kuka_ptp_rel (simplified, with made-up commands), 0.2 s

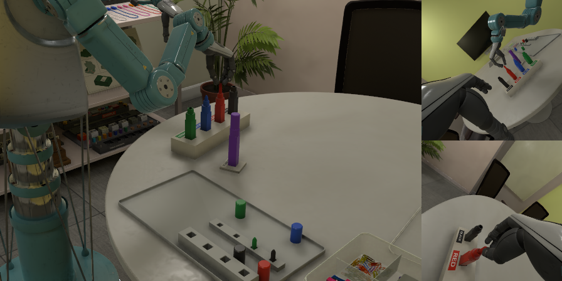R joints 34 20 -30 105 6 -90 42, 541 -196 183, 4 -1 -100, 98 -20 5, 7, tips 15 34 124, 22 58 125, 4 56 125. L joints 68 23 -52 56 100 -69 -64, 592 103 234, 4 -26 -97, -17 95 -26, 96, tips 15 12 123, 21 -106 124, 4 -106 125. Torso joints 352. Base. Camera -444 -1375 747, 56 69 -45, 78 -62 2

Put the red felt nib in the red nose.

R: PTP_REL {A1 0.78, A2 -0.08, A3 0.34, A4 0.71, A5 0.44, A6 -1.43, A7 -0.35}
R: GRIP(20.2)
R: SET_thumb({thumb_x 0.0, thumb_y -2.7, thumb_z -0.1})
R: SET_index({index_x 0.0, index_y 2.7, index_z -0.1})
R: SET_middle({middle_x 0.0, middle_y 4.5, middle_z -0.2})
